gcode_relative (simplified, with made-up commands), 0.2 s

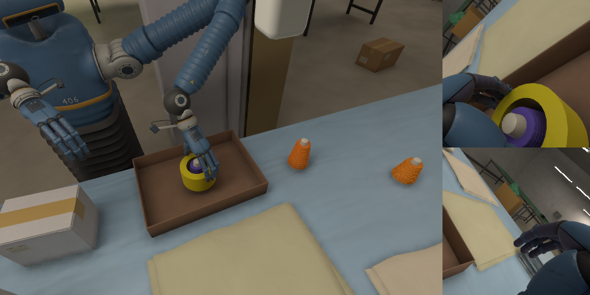R 507 80 271, 32 19 -93, 80 46 38, 116, tips 15 -27 139, 23 111 143, 6 111 142, -11 112 138. L 545 405 93, 0 -1 -100, -94 -34 0, 114, tips 19 19 141, 23 -110 142, 6 -111 144, -10 -104 137. Camera 1065 318 733, -65 22 -73, 34 94 -2

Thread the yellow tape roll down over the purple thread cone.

T2 G91 G1 X0.0 Y-0.1 Z0.0 A0.0 B0.0 C0.0 S116.2
T2 M100 (thumb) -1.6 16.9 -3.3
T2 M100 (index) 1.8 -24.9 -5.6
T2 M100 (middle) -0.5 -19.6 -2.1
T2 M100 (ring) -1.5 -15.6 -2.2
